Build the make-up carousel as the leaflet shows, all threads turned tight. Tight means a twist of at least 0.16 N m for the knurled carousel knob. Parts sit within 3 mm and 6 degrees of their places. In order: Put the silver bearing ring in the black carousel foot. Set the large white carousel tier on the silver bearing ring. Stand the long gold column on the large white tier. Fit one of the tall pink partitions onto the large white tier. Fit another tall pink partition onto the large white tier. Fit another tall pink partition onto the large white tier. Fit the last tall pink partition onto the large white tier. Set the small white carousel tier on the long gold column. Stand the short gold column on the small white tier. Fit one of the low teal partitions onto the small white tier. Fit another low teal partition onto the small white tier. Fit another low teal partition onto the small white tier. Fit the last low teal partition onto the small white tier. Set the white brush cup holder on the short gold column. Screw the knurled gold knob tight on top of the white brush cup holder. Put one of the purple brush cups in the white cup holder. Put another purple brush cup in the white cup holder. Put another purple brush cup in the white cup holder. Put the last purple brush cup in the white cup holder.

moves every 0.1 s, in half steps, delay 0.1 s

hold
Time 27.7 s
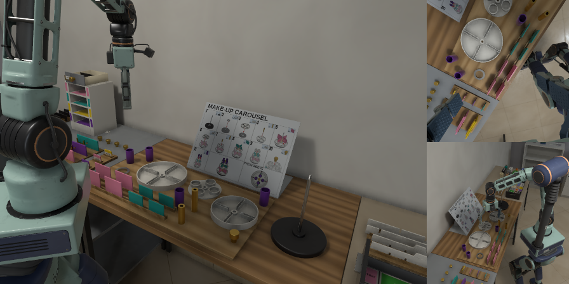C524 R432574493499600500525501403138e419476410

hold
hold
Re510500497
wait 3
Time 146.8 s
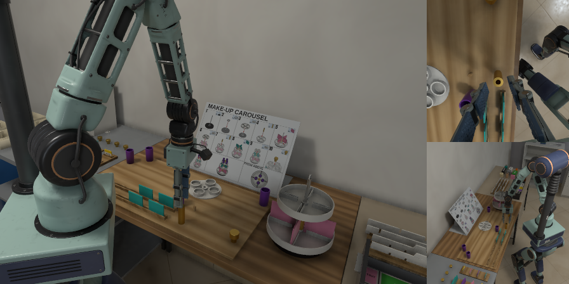C524 R482635443500600499473499404042e467487410

R500530500
R502514499
R500504500
hold
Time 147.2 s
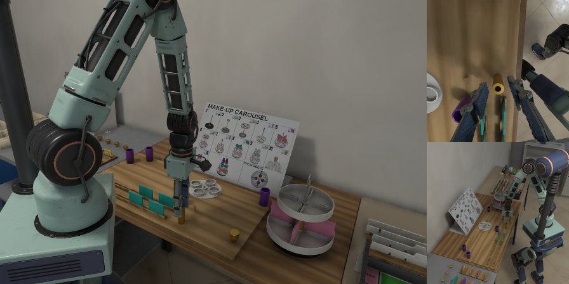C524 R483640443500600500473499404042e469489413

hold
R500500500500500500460
R500500500500500500460
R500500500500500500460
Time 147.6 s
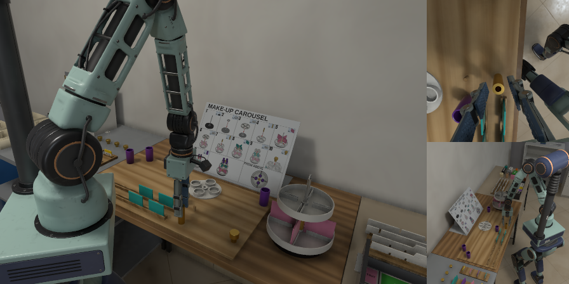C524 R482640443500600500473500404035e469489413

R500500500500500500465
hold
hold
R500496500
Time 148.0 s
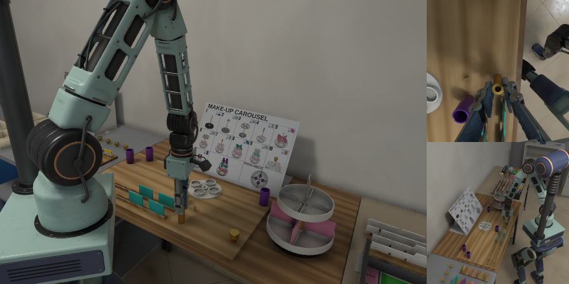C524 R482640443500600500473499404020e469489414

R500474500
R500448500
R501424502
R508410503
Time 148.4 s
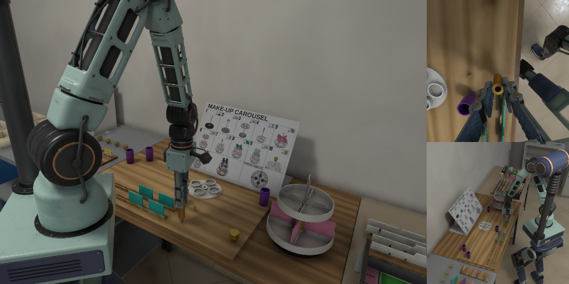C524 R483630444500600500473500404020e464483405

R530412499500500500500
R556424496
R578442491e504494467
R591454490
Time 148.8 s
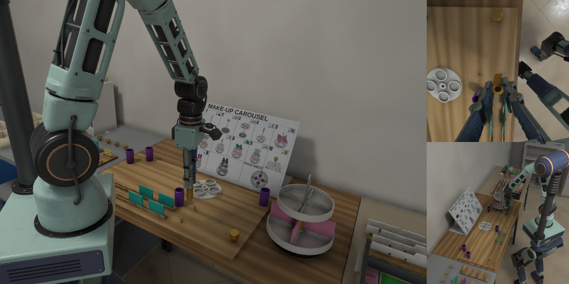C524 R493613443500600500473500404019e458479395

R594460488
R594460488
R594460488
R595458490
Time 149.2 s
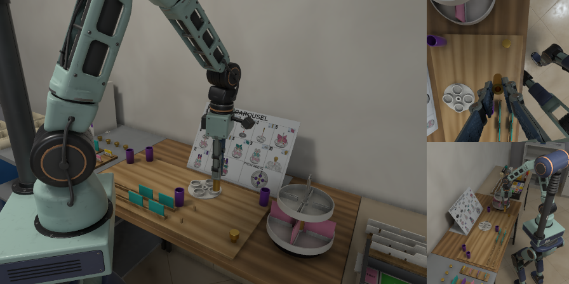C524 R514604441500600500474500404019e464480393

R595458490
R594460488
R594460488
R594460488
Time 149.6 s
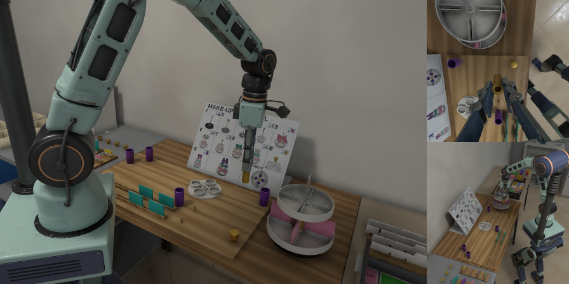C524 R535595438499600500474500404019e473484392

R595460490
R592462489
R592460489
R593460486
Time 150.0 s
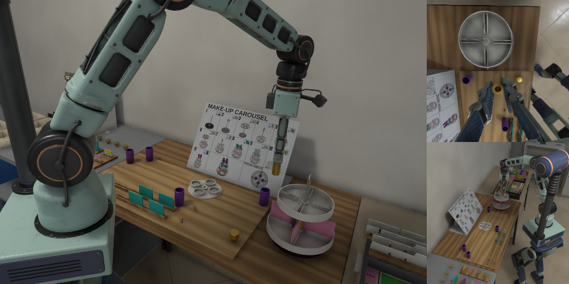C524 R555586436499600500474500404019e483490393

R594470479
R591482472
R568496472
R544502477
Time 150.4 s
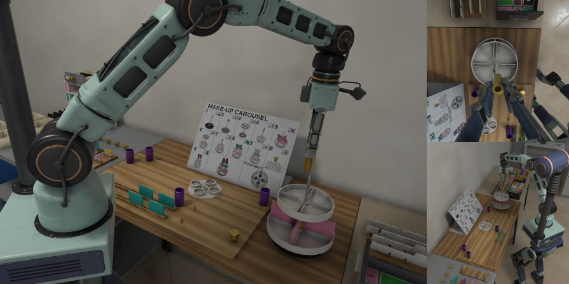C524 R574582431499600500474500403019e495500394

R523502487
hold
hold
hold
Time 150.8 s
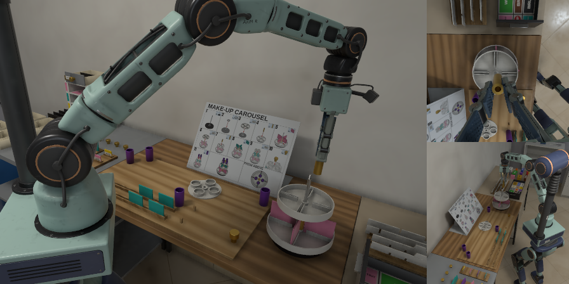C524 R577582429500600500474500404019e497502394

R490502516
R483508528498500501500
R487514524
R495520509
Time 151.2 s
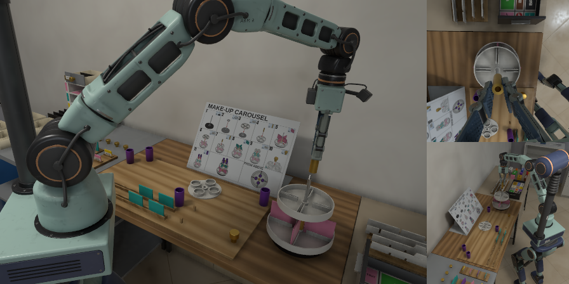C524 R574584433500600499474499403019e496501396

R500522500
R500522500
R500522500
R499520498
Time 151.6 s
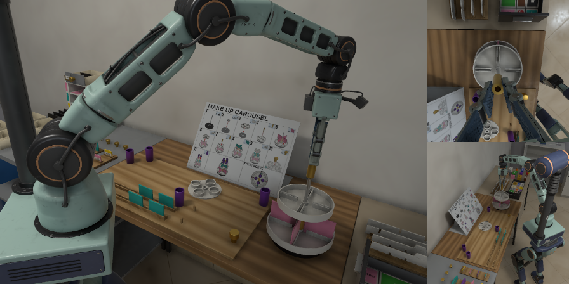C524 R574589434500600500474499404019e497502396

hold
R499510498
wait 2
R500502500
R500496500
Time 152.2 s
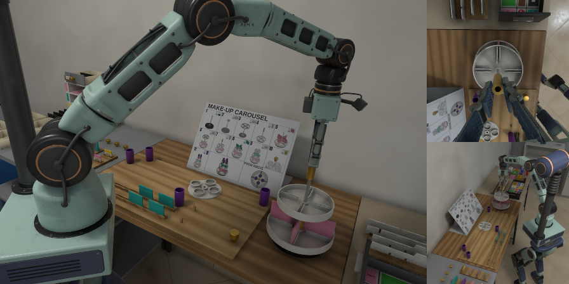C524 R574589434500600500474500404019e497502396

hold
R502496499
R503504501
R502512499e505502493
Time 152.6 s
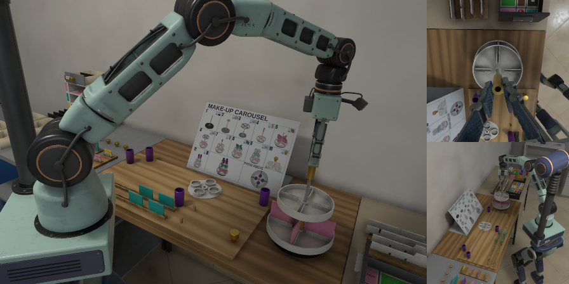C524 R574588433500600500474500404019e497502396

R500510500
R500510500
hold
hold
R500502500
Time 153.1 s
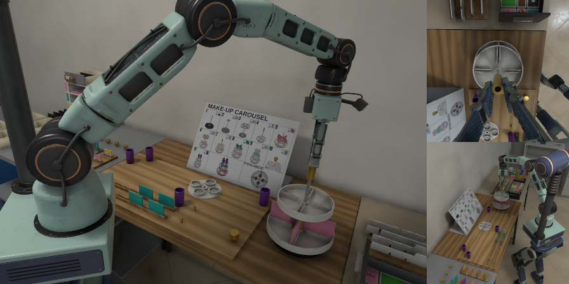C524 R574589433500600500474500404019e497502395

R500496500
R498496501
R496496500
R496506500
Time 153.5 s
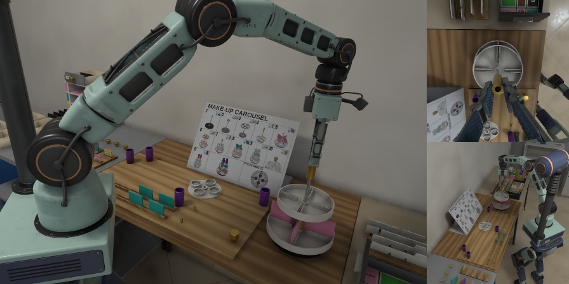C524 R574588434500600500474500404019e497502395

R498512501
hold
R500510500
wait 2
R501502502
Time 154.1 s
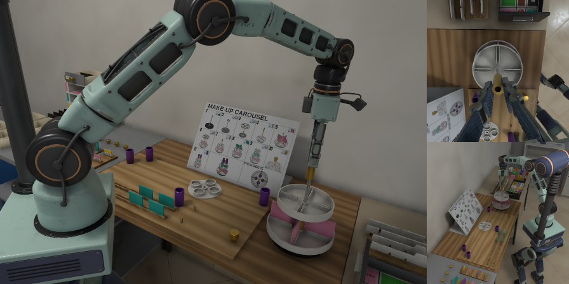C524 R574589433500600500474500404019e497502395

R500496500
R502494499
R503496496
R503506496
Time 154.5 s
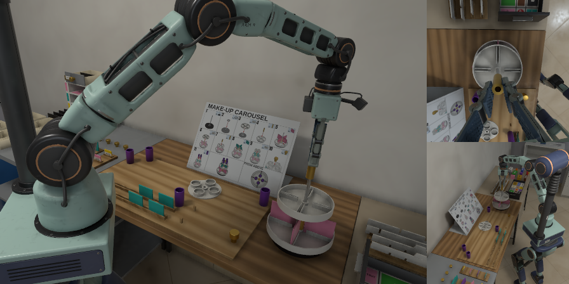C524 R574588433500600500474500404019e497502395

R502514499
R500510500
hold
hold
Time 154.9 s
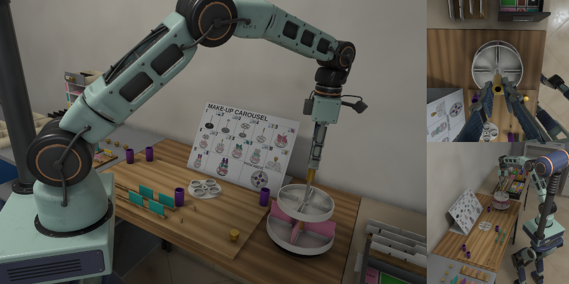C524 R574590433500600500474500404019e497502395

R500526500
R500554500
R500572500
R501572502
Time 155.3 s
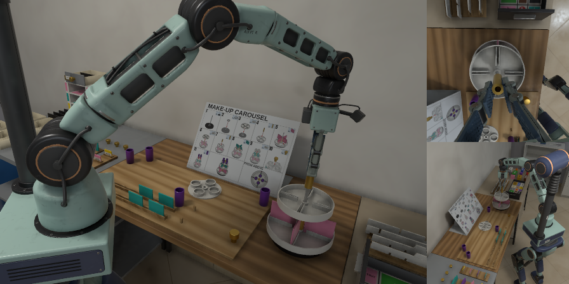C524 R574600433500600499474499404019e499505396

R499554503
R500536500
R500516500
hold
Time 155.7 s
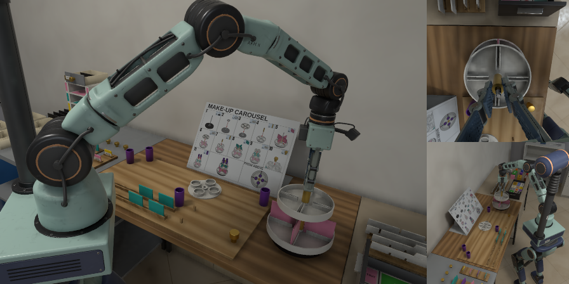C524 R574609433500600500474500404020e501507397

hold
R500502500500500500516
hold
hold
hold
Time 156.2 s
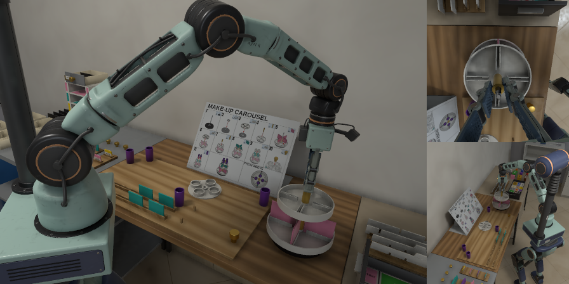C524 R574609433500600500474500404032e501507397

hold
hold
R500484500
R500458500
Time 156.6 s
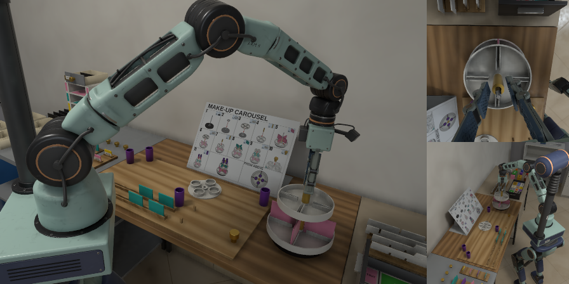C524 R574608433500600500474499404036e501507396

R503434501
R508422503500504500500
R494438505500506500500
R461474507500506500500
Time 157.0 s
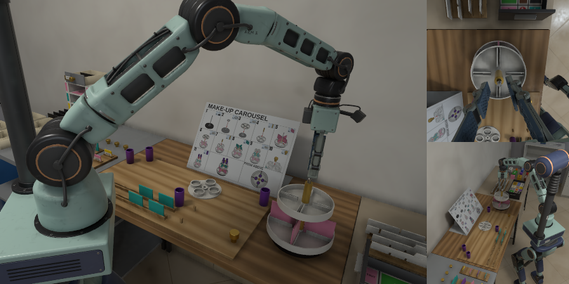C524 R574593434500600500471500404036e498503396

R429504514500504500500
R408522517500506500500
R399530520500506500500
R394532520501506502500
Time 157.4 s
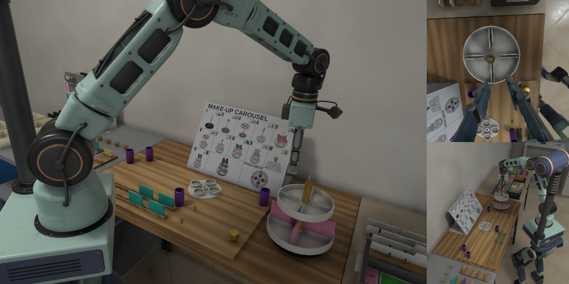C524 R556597437501600500467500405036e486492396

R394530520501506502500e452466497
R394530520501506502500e453470498
R394530520500506500500e454474502
R397530521498508501500e456480506
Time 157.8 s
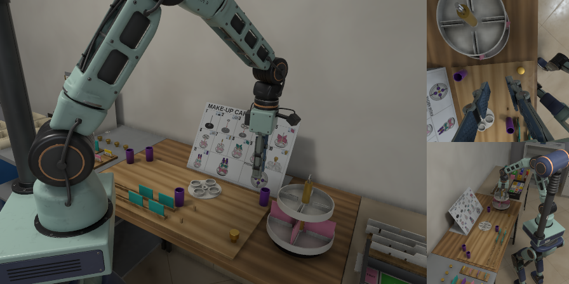C524 R533604441501600500463500407036e475485395

R397530521499508503500
R395532521501506502500
R392532521501506502500
R394530520501506502500
